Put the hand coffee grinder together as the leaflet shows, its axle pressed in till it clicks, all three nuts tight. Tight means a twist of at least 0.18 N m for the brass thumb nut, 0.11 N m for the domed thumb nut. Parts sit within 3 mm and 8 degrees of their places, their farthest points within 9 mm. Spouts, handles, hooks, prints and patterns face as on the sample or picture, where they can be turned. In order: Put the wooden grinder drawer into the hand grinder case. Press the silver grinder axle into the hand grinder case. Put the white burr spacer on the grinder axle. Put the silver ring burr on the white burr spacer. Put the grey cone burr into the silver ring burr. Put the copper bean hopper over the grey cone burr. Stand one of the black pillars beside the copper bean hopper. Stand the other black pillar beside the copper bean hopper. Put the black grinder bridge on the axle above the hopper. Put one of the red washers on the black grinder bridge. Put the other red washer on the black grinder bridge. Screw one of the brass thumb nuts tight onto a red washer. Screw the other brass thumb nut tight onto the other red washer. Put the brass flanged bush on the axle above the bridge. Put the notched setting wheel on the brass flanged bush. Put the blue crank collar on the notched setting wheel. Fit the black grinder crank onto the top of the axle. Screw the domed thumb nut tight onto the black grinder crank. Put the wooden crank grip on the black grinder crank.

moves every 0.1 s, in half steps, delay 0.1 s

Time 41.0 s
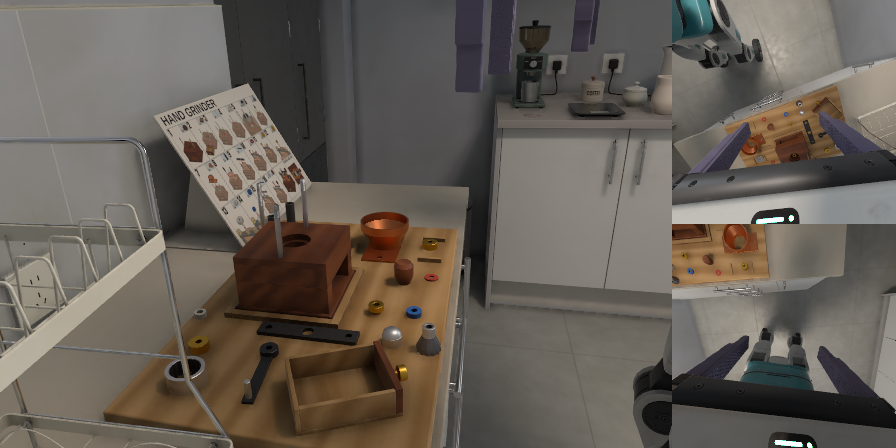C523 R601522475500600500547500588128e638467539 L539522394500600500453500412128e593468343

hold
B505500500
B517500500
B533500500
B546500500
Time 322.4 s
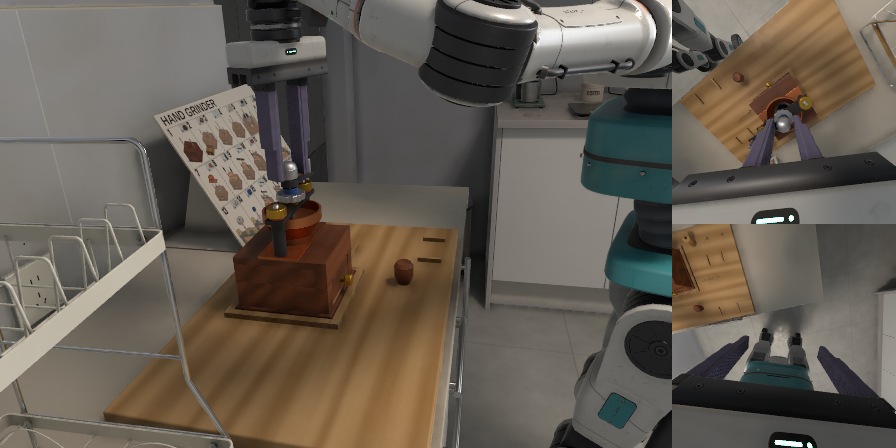C523 R576522500500600500559500581128e622465558 L481554422500600500440500420034e530511370

L498500501500390500500
L500500500500390500500
Re502500499 L500500500500392500500e502494496
L500500500500392500500
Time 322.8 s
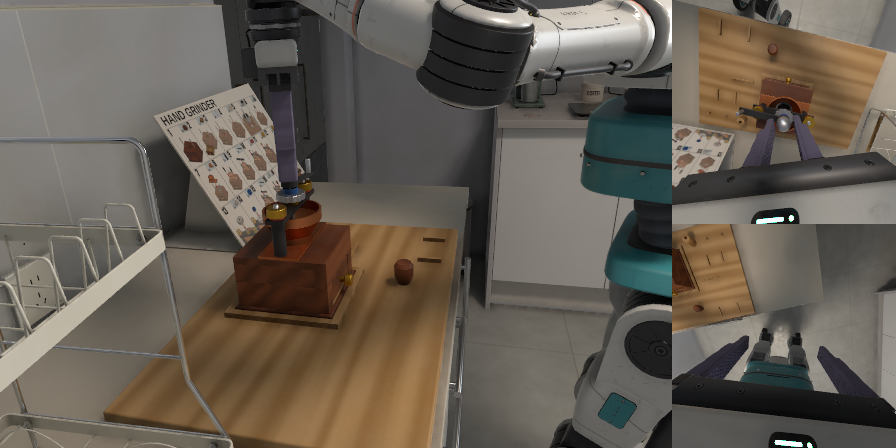C523 R576522500500600500559500581128e622465558 L481554422500600499508499400034e530512371

L500498500501390502500
L500500500500390500500
L500500500500390500500
L500500500500390500466
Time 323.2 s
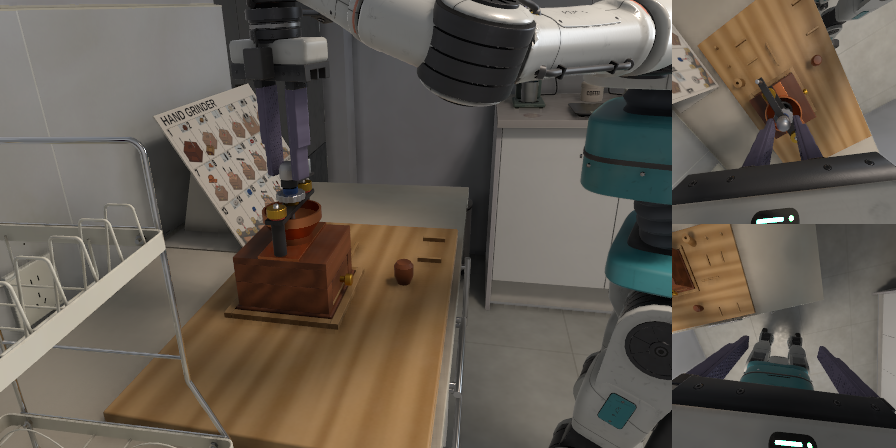C523 R576522500500600500559500581128e623465558 L481554422500600499579500438034e530511370

L500500500500392500500
L500500500501406502500
L500500500501482502500e505494497
L500500500500564500500
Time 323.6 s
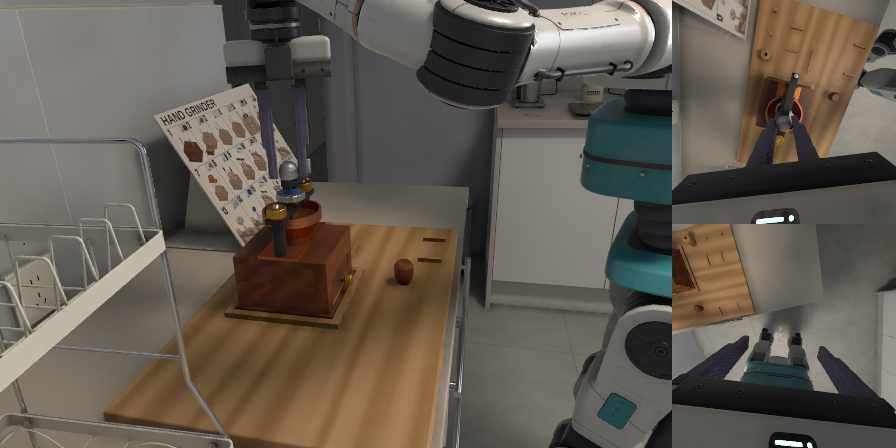C523 R576522500500600500559500581128e623465558 L481554422500600500599500513024e530512370

L500502500500602500500
L500502500500610500500
L500502500500610500500
L500502500499610498500
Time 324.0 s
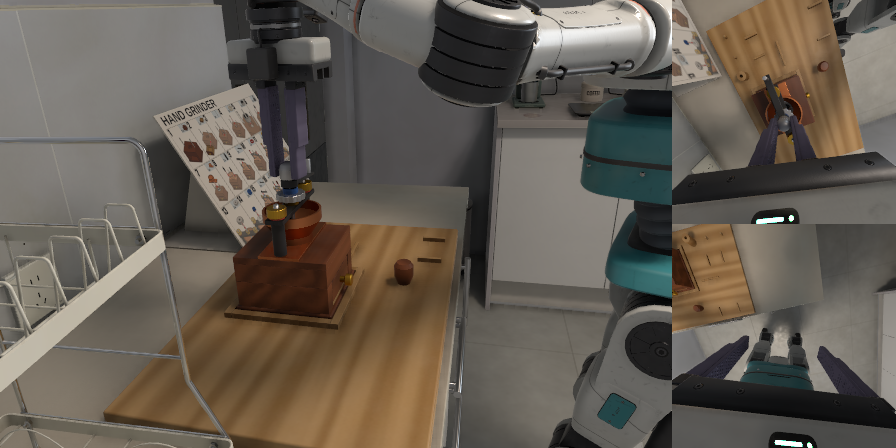C523 R576522500500600500559500581128e623465558 L481554422500600500582500443024e530511370

L500502500499610498500
L502502499500610500500e503496498
L501502497500610500500
L501502497499608498500
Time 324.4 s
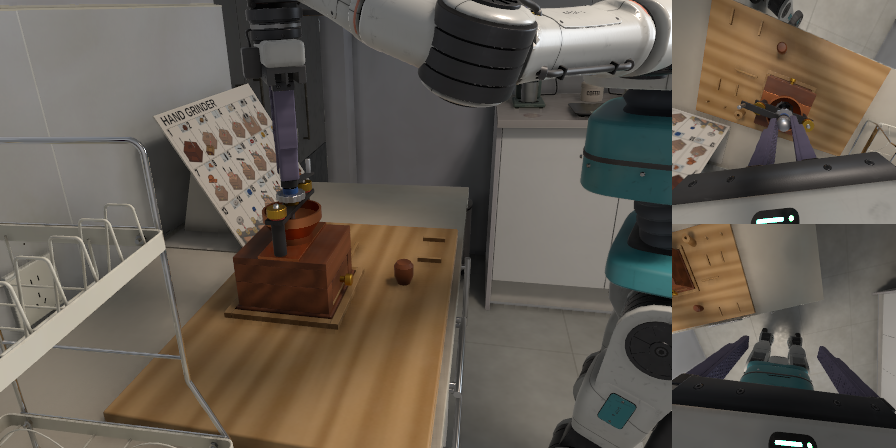C523 R576522500500600500559500581128e623465558 L481554422500600500513500401024e530511370

L501502497498608501500
L501502497498610501500
L501502497497610499500
L501502497497608499500
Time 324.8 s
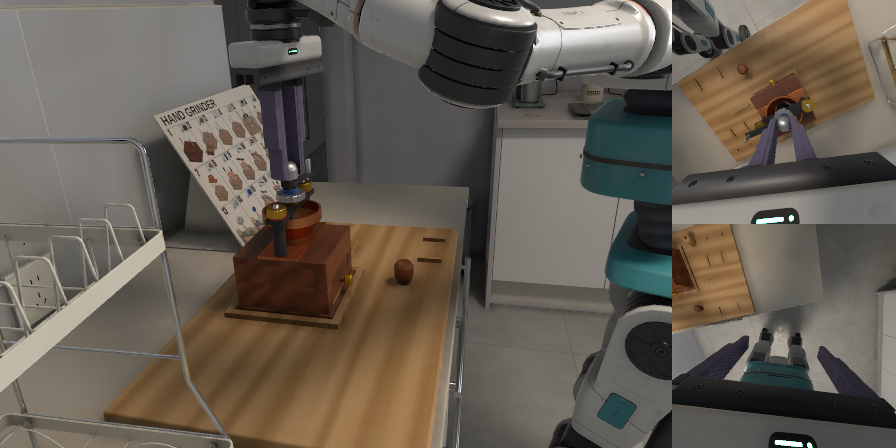C523 R576522500500600500559500581128e623465558 L481554422500600500435500424024e530512370

L501502497498608501500e503496498
L501502497498610501500
L500502496498610501500
L500502496498610501500
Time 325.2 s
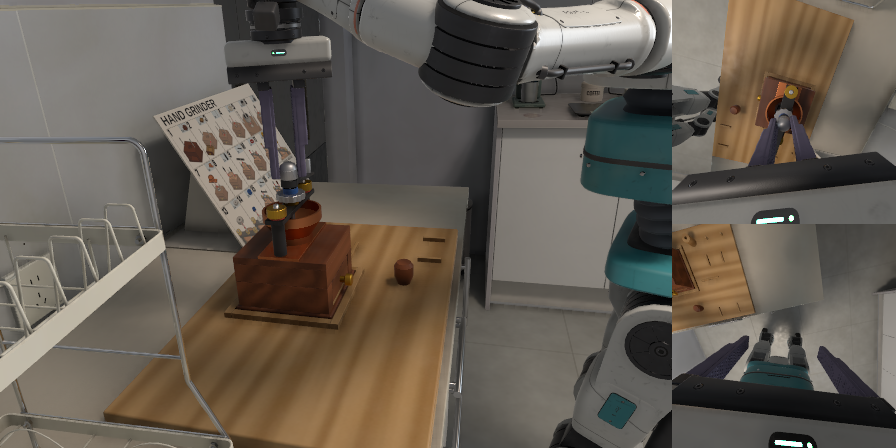C523 R576522500500600500559500581128e623465558 L481554422500600501400500496024e530511370

L498502497498608501500
L498502497498608501500
Re502500499 L498502497498610501500e502494496
Re497506502 L498502497501610502500
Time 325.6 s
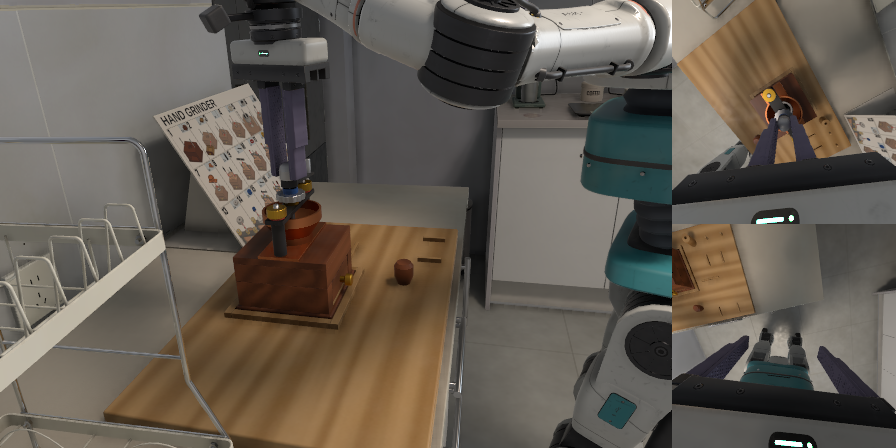C523 R576522500500600500559500581128e623465558 L481554422500600500429500571024e530512370

L498502497501608502500
L498502497499608503510
L499502498501608502500
L497502499500602500500
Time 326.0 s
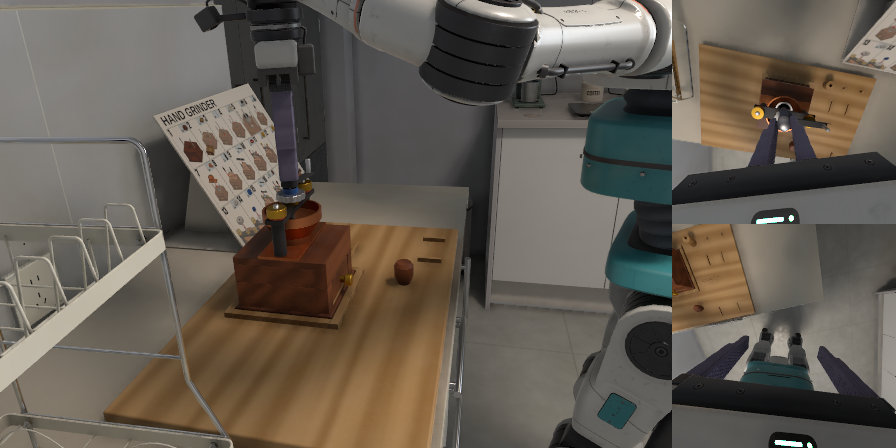C523 R576522500500600500559500581128e622466558 L482554422500600500504500600024e530511370

L497502499500564500500
L500500500501522502500
L500498500
hold
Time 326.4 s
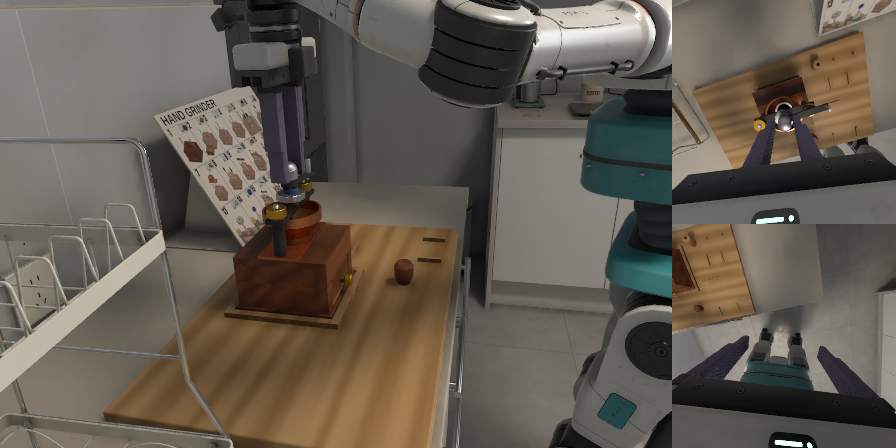C523 R576522500500600500559500581128e622466558 L481554422500600500542500591034e530512370

hold
hold
L500500500500454500500
L500500500500408500500
L500500500500392500500
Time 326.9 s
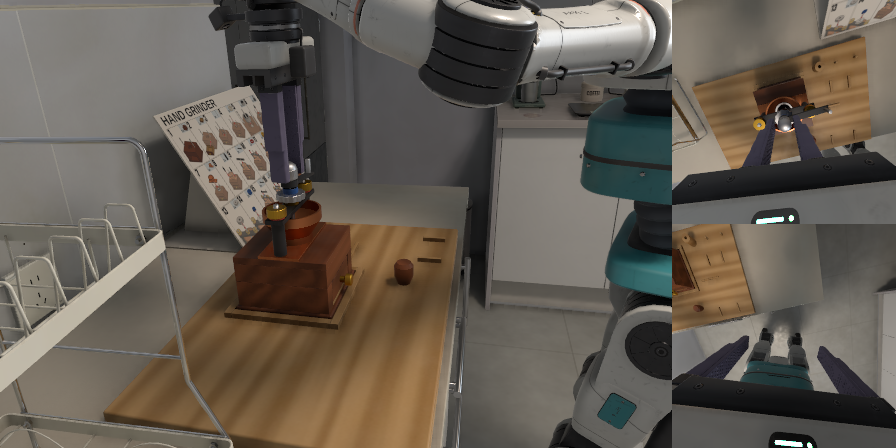C523 R576522500500600500559500581128e622466558 L481554422500600500528500596034e530512370

L500500500500392500500
L500500500500392500500e502496499
L500500500500390500500
L500500500500390500500
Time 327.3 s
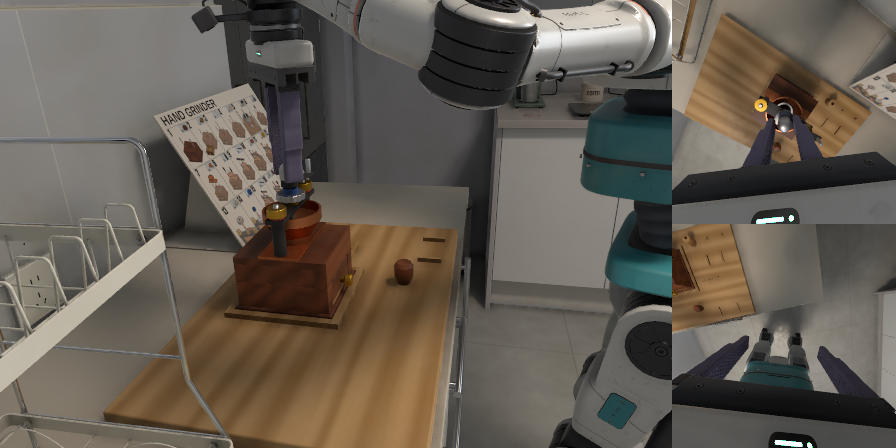C523 R576522500500600500559500581128e622466558 L481554422500600500450500586034e530512370

L500502500500390500500
L500500500500390500500
L500500500500392500500
Re502500499 L500500500500392500500e502494499
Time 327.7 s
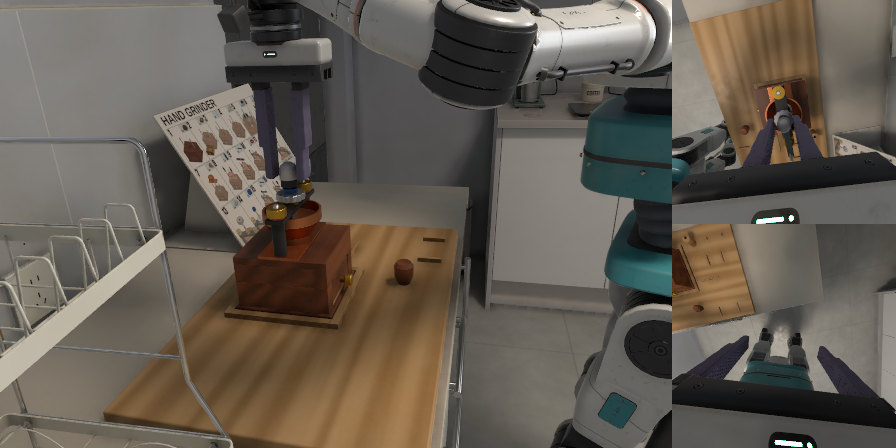C523 R576522500500600500559500581128e622466558 L481554422500600500402500521034e530512370

L500500500500390500500
L500498500500390500500
L500500500502390499500
L500500500502390499500
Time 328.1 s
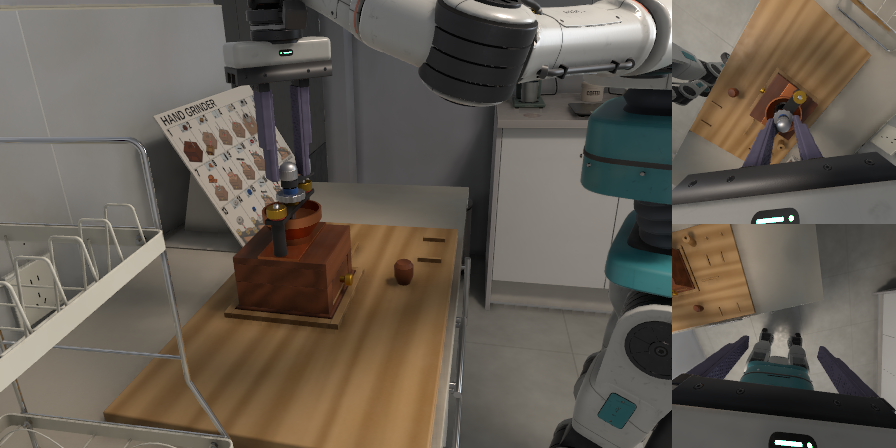C523 R576522500500600500559500581128e622466558 L481554422499600500418499442034e530511370

L500500500500392500500
L500500500500392500500
Re502500499 L500500500500390500500e502494499
L500502500500390500500
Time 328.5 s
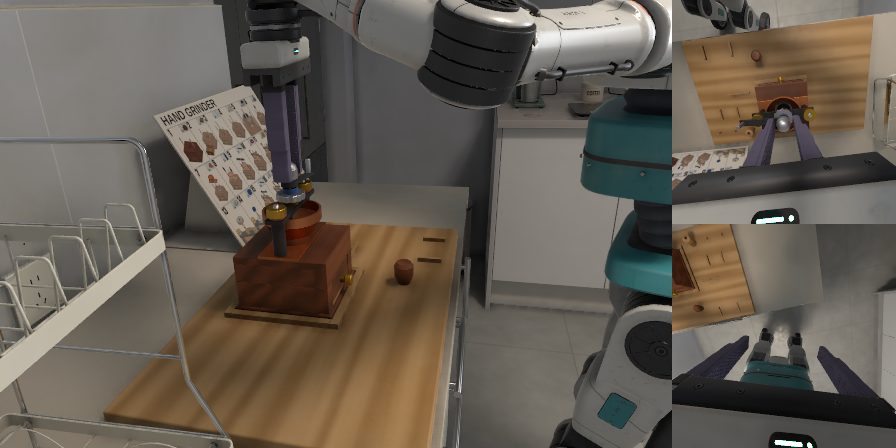C523 R576522500500600500559500581128e622466558 L481554422500600500487500401034e530512370

L500500500500390500500
L502500499500392500500
L500500500500392500500
L500500500502390499500
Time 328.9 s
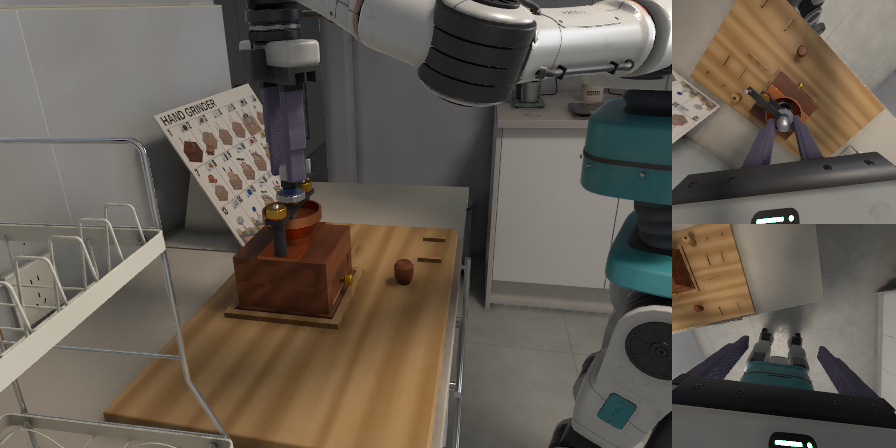C523 R576522500500600500559500581128e622466558 L481554422500600499564500423034e530511370

L500500500502390499466
L500500500500390500500
L500500500500398500500e503496498
L500500500500438500500
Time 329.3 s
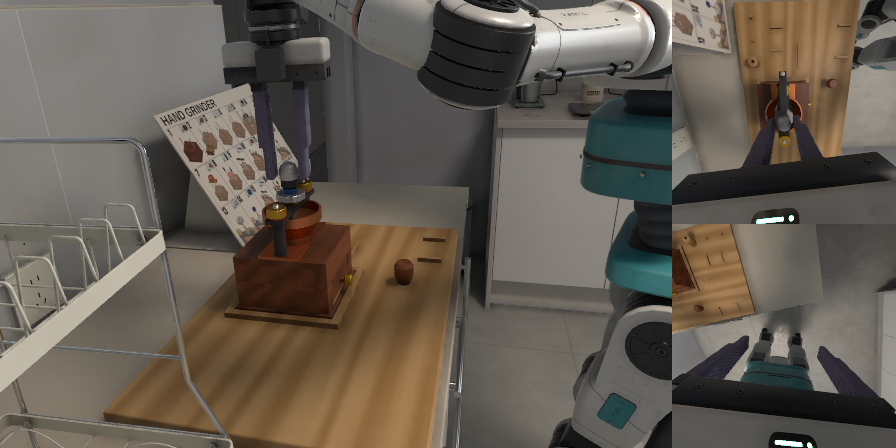C523 R576522500500600500559500581128e622466558 L481554421501600500600499496033e530512370

L500500500500478500500
hold
hold
hold
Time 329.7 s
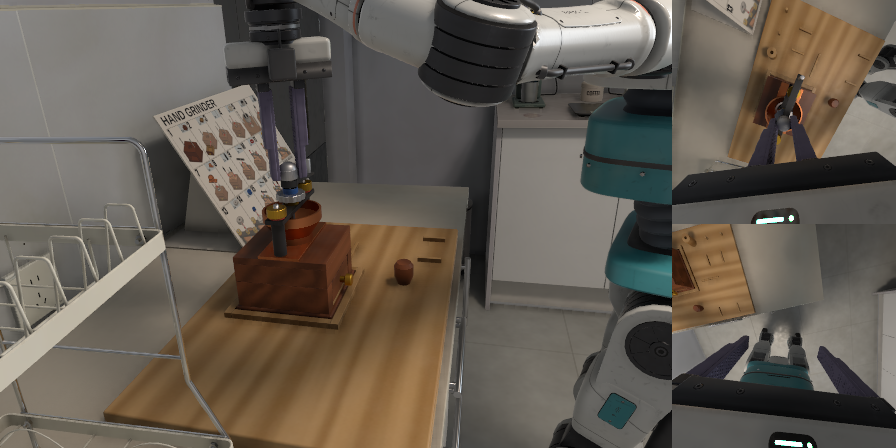C523 R576522500500600500559500581128e622465558 L481554422501600500597499524024e530511370

hold
L498500501500546500500
L500500500500592500500
L500500500500608500500
L500500500500608500500
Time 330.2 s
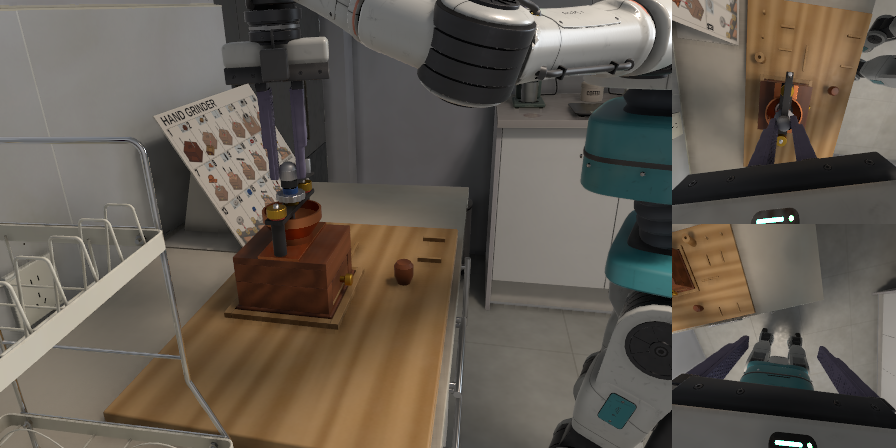C523 R576522500500600500559500581128e622465558 L481554422501600500600499490024e530512370

L500500500500608500500
L500500500500608500500e503496498
L500500500500608500500
L500500500500608500500
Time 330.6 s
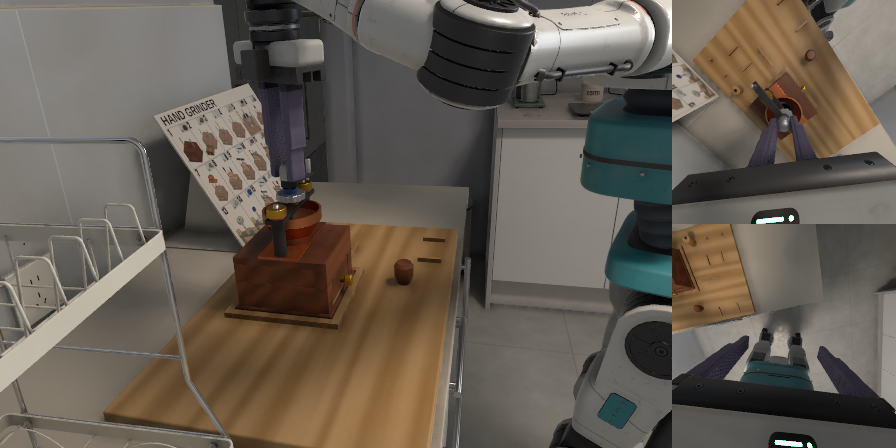C523 R576522500500600500559500581128e622465558 L481554422500600500561500421024e530512370

L502500499500608500500
L502500499500608500500
L502500499500610500500
Re502500499 L502500499500610500500e502496496
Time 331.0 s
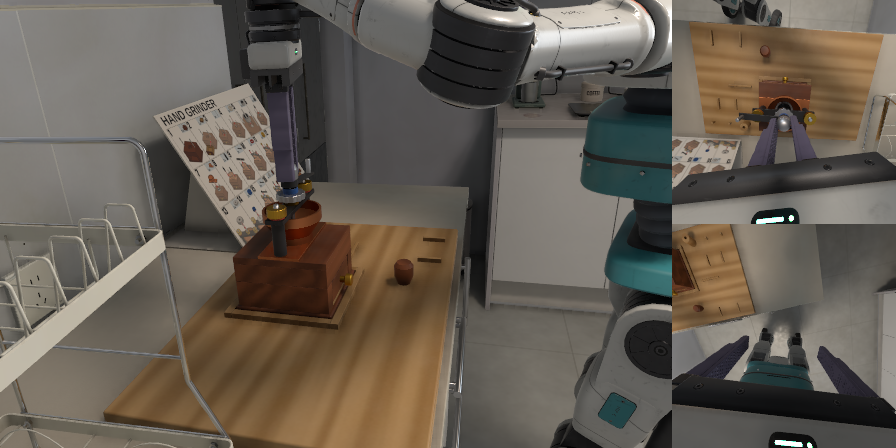C523 R576522500500600500559500581128e622465558 L481554422500600500484500401024e530512370

L501500497500608500500
L501500497500602500500
L501500497500578500500
L501500497500552500500
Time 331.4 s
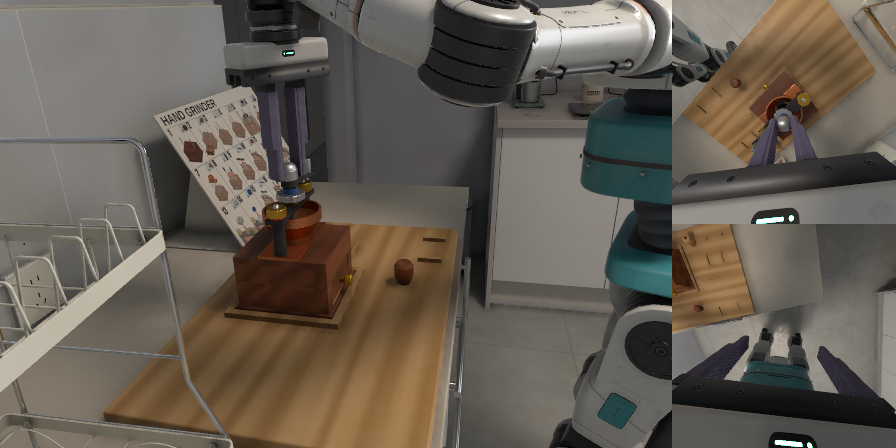C523 R576522500500600500559500581128e623465558 L481554422500600500417500444024e530511370

L501500497500538500500
L500500496500534500500
L500500496500534500500
L500500496500540500500
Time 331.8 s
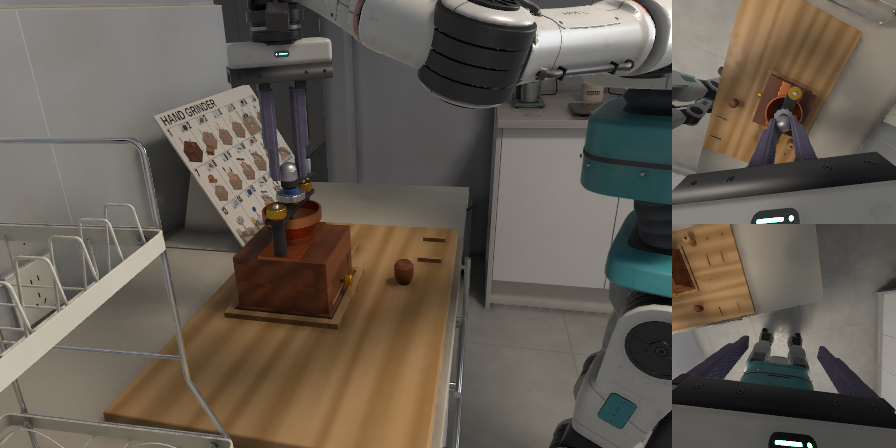C523 R576522500500600500559500581128e623465558 L481554422500600500403500475024e530512370

L500500496500566500500
L500500496500592500500
L500500496500606500500e503496498
Re497506502 L500500496500608500500
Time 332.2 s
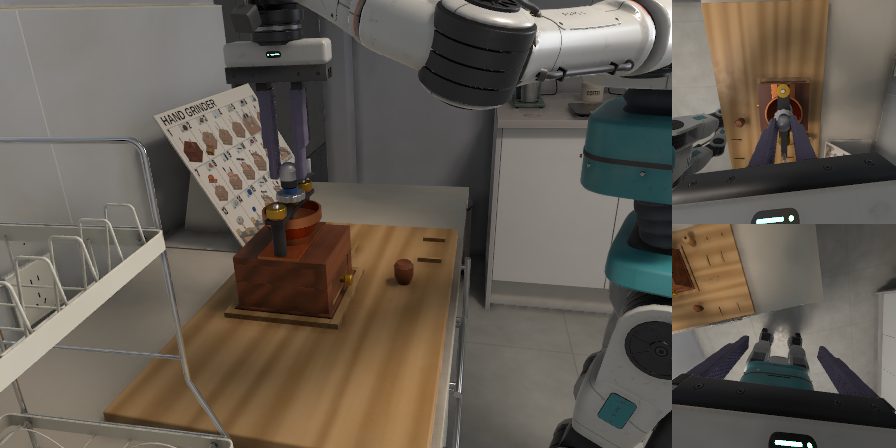C523 R576522500500600500559500581128e623465558 L481554422500600500403500524024e530512370

L498500497500608500500
L498500497500608500500
L498500497500608500500e503496498
L498500497500600500500
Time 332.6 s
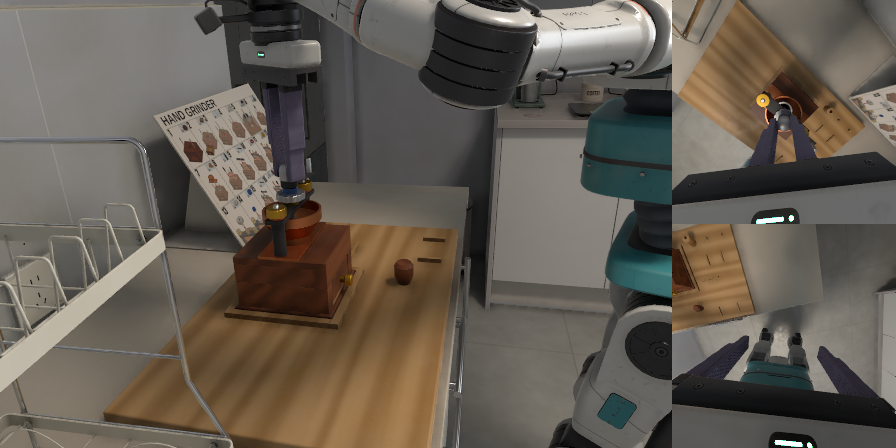C523 R576522500500600500559500581128e622466558 L482554422500600501451500587024e530512370

L498500497500562500500
L496500498500522500500
hold
hold
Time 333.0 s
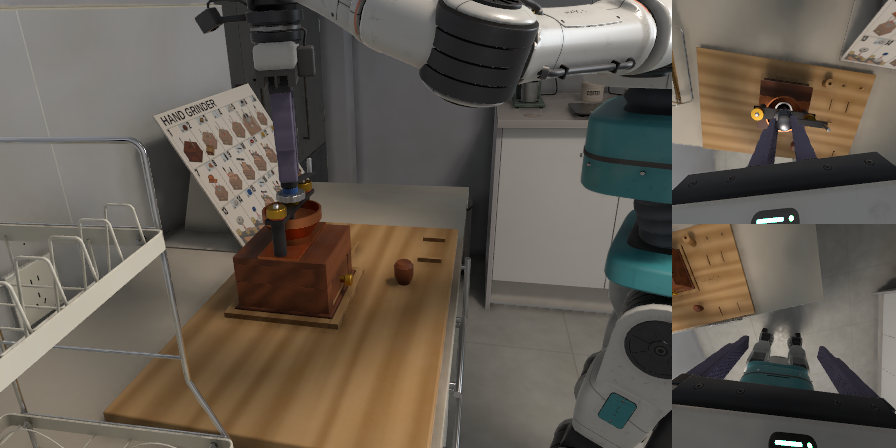C523 R576522500500600500559500581128e622466558 L482554422500600501498499600024e530512370

L500500500500500500500
hold
hold
hold
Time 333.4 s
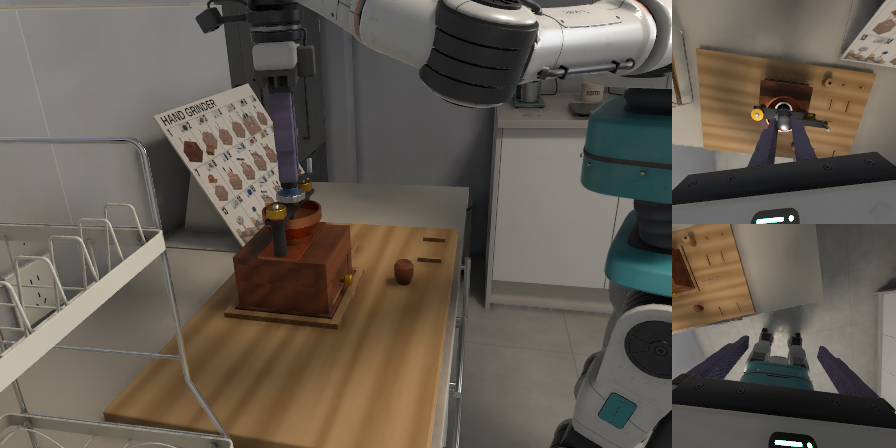C523 R576522500500600500559500581128e622466558 L482554422500600501499499600024e530512370

L497500499500452500510
L497500499500406500509
L496500498500392500500
L496500498500390500500
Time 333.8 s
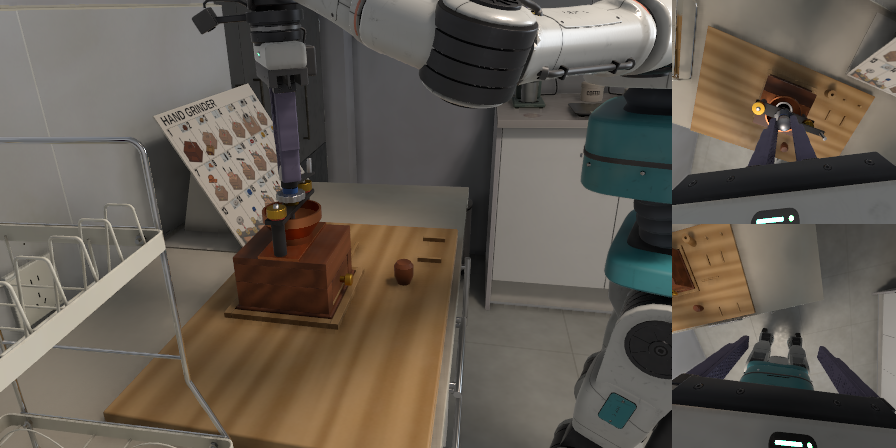C523 R576522500500600500559500581128e622466558 L482554422500600501465499594024e530512370

L499500498500390500500
L500500500500392500500
L500500500500392500500e501496502
L500502500500392500500
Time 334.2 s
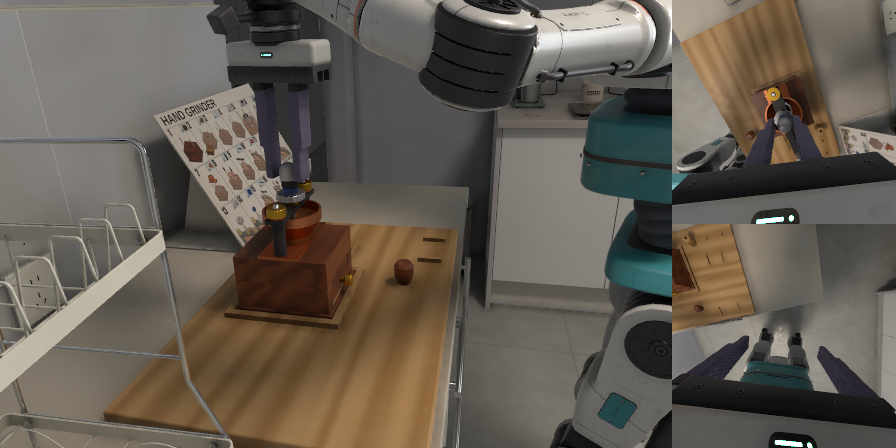C523 R576522500500600500559500581128e622466558 L481554422500600501408499538033e530512370

L500500500500392500500
L500500500499390498500
L501500502499390498500
L500500500500392500500
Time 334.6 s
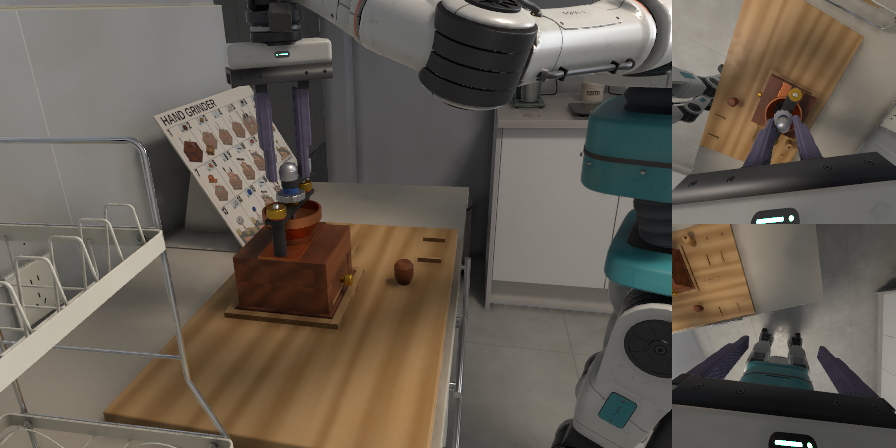C523 R576522500500600500559500581128e622465558 L481555422500600500409500458033e530512370

Re502500499 L500500500501392502500e502494496
L500500500500392500500
L500498500502392499500
L500500500500392500500
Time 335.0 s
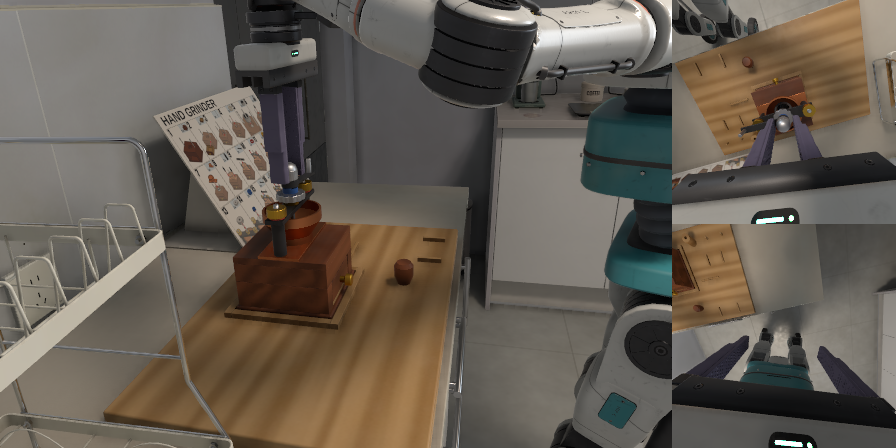C523 R576522500500600500559500581128e622465558 L481555422500600500469499405033e530512370

L502502499500390500500
L500500500500390500500
L500500500500392500500
Re499500498 L500500500500392500500e502494499
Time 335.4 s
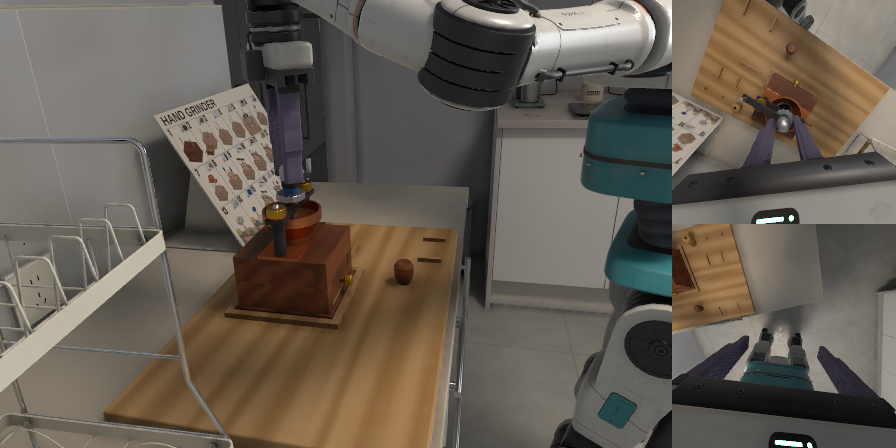C523 R576522500500600500559500581128e622465558 L481555421500600499549500413033e530512370

L500500500500392500500
L500498500501392502467
L500500500500392500500
L500500500500398500500
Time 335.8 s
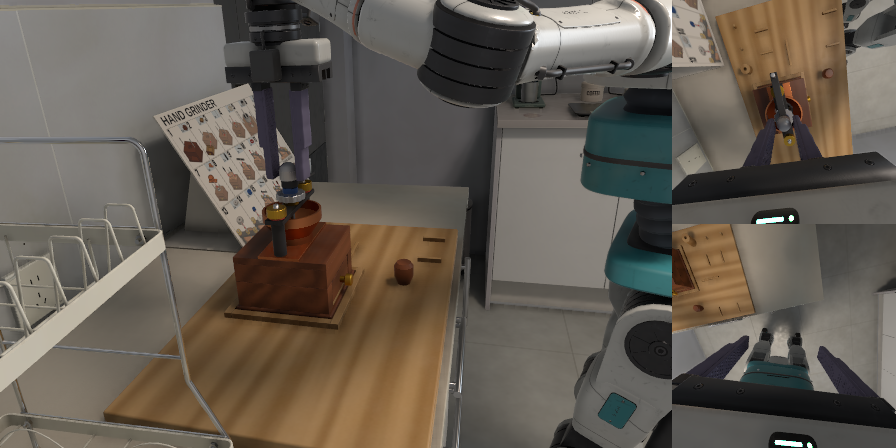C523 R576522500500600500559500581128e622465558 L481554422500600500597500476033e530512370

L500500500500436500500
hold
hold
L500502500500500500500
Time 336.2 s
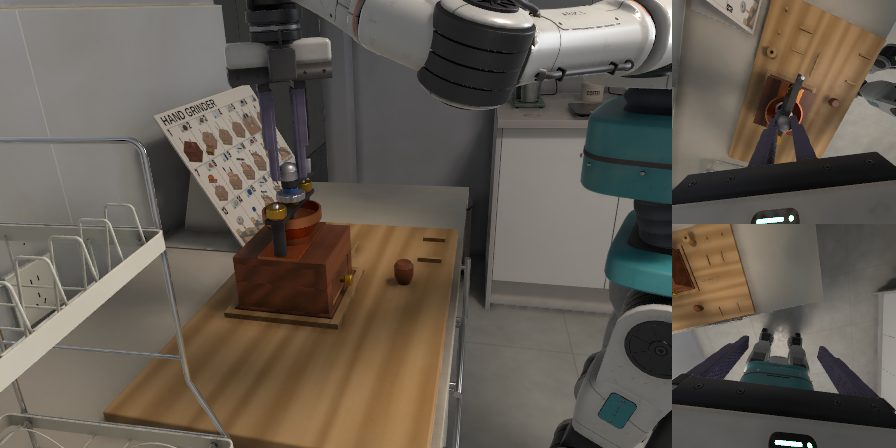C523 R576522500500600500559500581128e622465558 L481554422500600500597500524024e530512370

hold
hold
L498502501500546500500
L498502501500592500500
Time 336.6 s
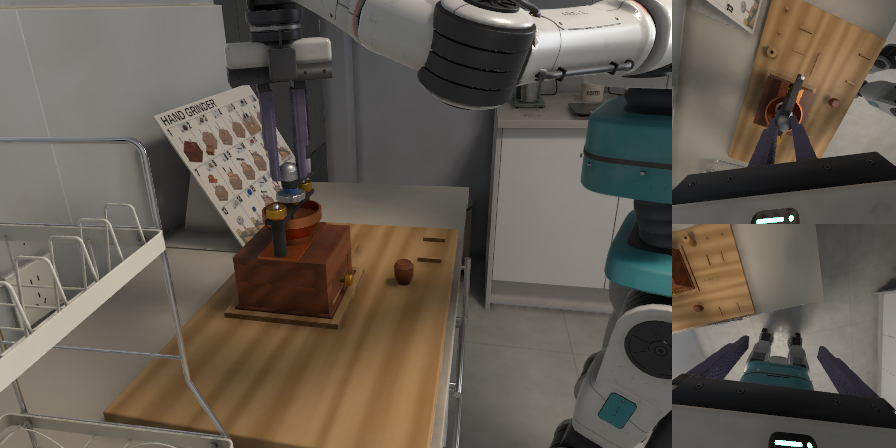C523 R576522500500600500559500581128e622465558 L481554422500600500597500524024e530512370

L500500500500608500500
L500500500500608500500e502496499
L500500500500608500500
L500500500500608500500
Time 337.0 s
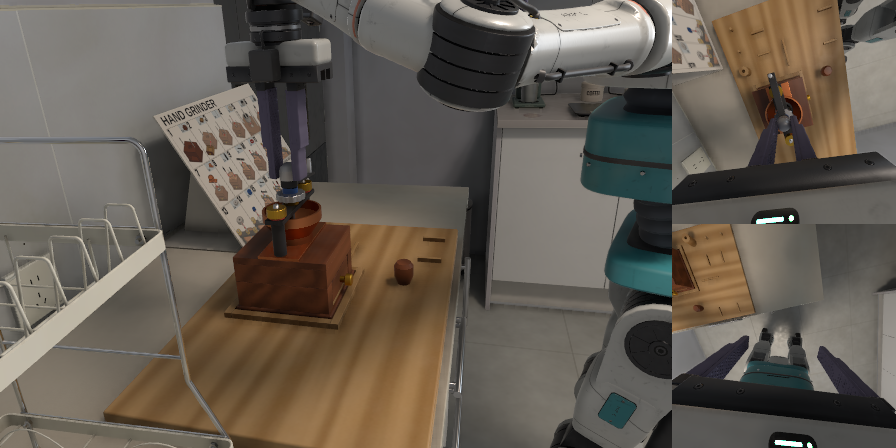C523 R576522500500600500559500581128e622465558 L481554422500600500588500452024e530512370

L500500500500608500500
L500500500499610498500
L502500499500610500500
Re502500499 L502500499500608500500e502494496
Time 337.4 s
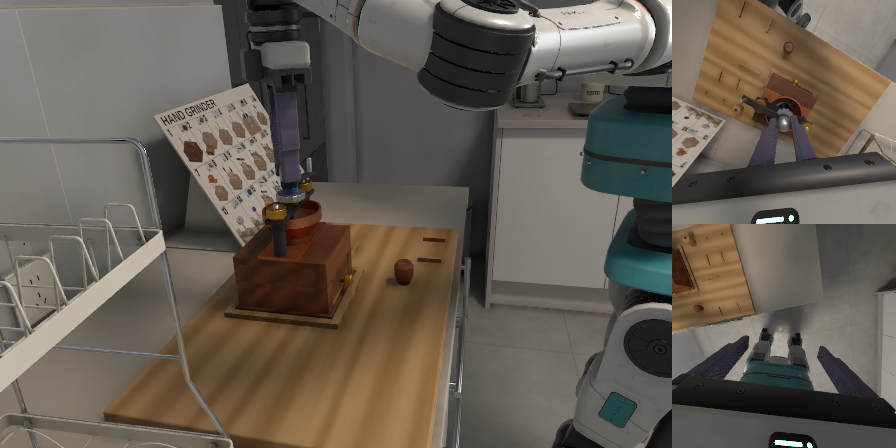C523 R576522500500600500559500581128e622465558 L481555422500600500524500403024e530512370

L502500499499608498500
L501500497500608500500
L501500497500608500500
L501500497498608501500
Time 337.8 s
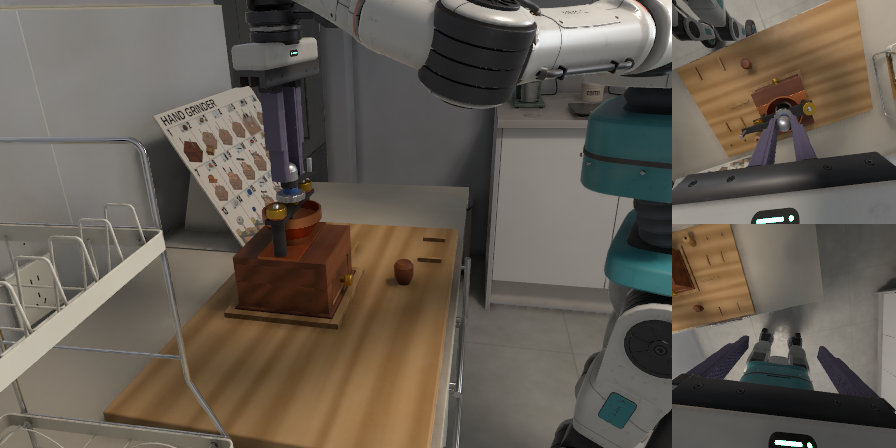C523 R576522500500600500559500581128e622465558 L481555422500600500445500416024e530512370

L501500497498608501500
L501500497498610501500
L501500497498610501500
Re500502500 L500500496498608501500e502494499
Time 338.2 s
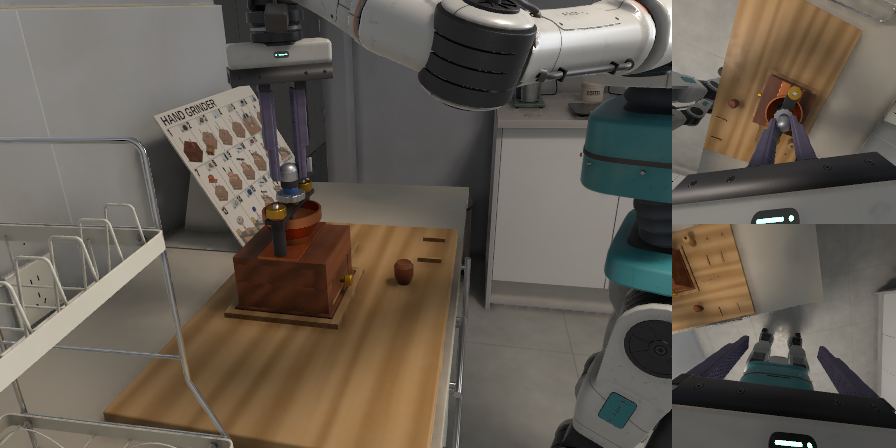C523 R576522500500600500559500581128e622465558 L481555422500600501401500483024e530512370

L498500497498608501500
L498500497498608501500
L498500497498608501500
L498500497500608500500
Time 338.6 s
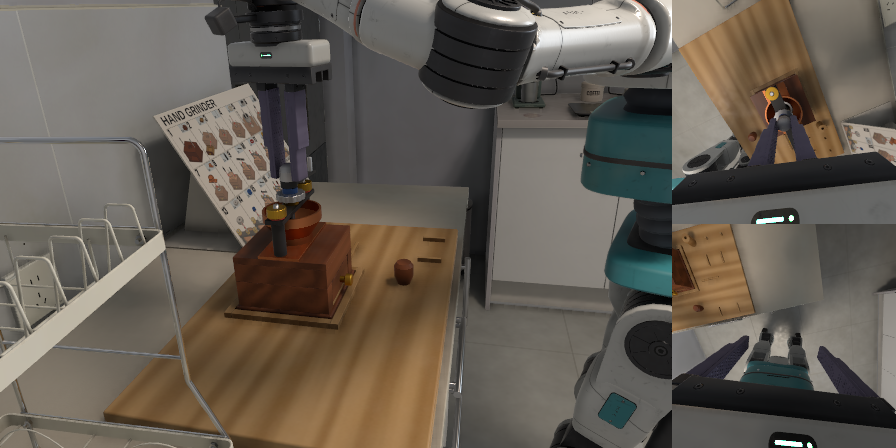C523 R576522500500600500559500581128e622465558 L481555422500600500421500561024e530512370

L498500497500608500500
L498500497499600503500
L496500498501562502500
L497500499500522500500
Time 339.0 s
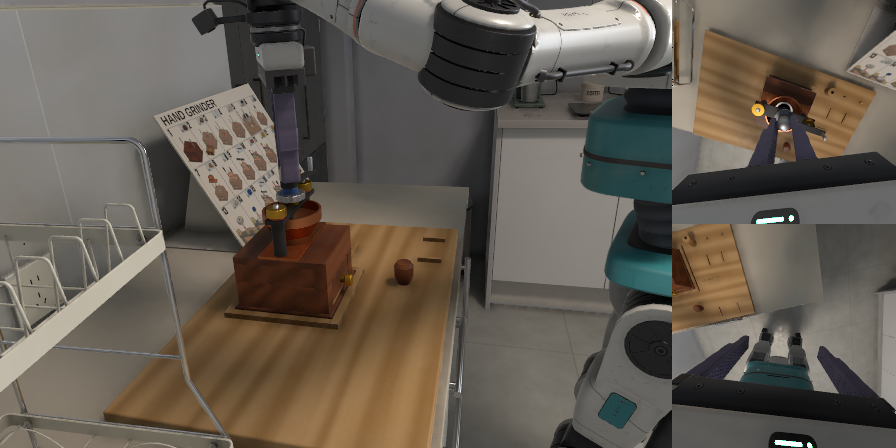C523 R576522500500600500559500581128e622465558 L482555422500600500488500599024e530512370

hold
hold
L497500499501528502500e503494498
L497500499501550502500
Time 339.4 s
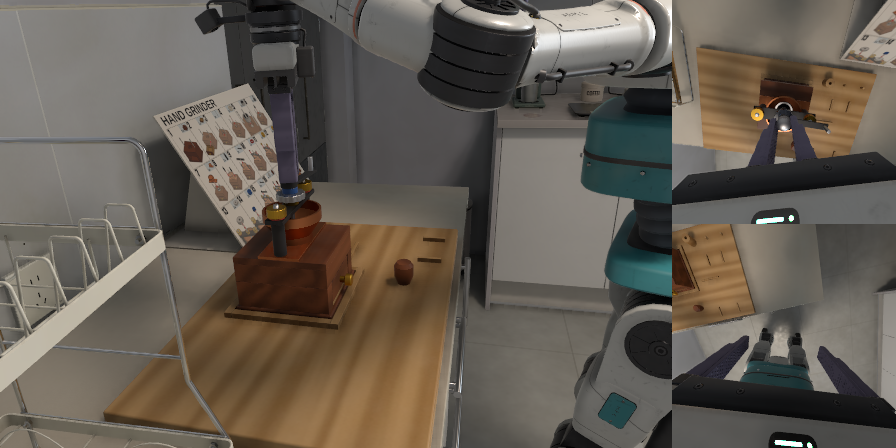C523 R576522500500600500559500581128e622465558 L482555422501600500498500600024e530512370

L497500499500536500500
L497500499500514500500
hold
hold
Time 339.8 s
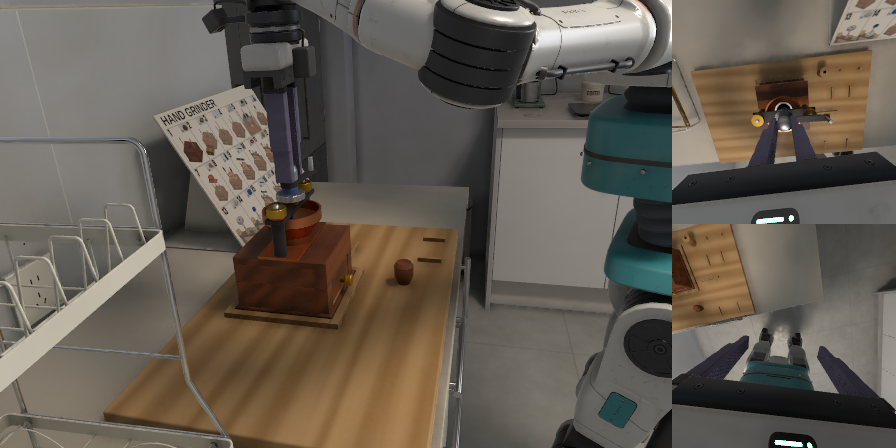C523 R576522500500600500559500581128e622465558 L482555422501600500523500597024e530512370

L497500499501526502500
L497500499501550502500
L497498499500538500500
L500498500500516500500
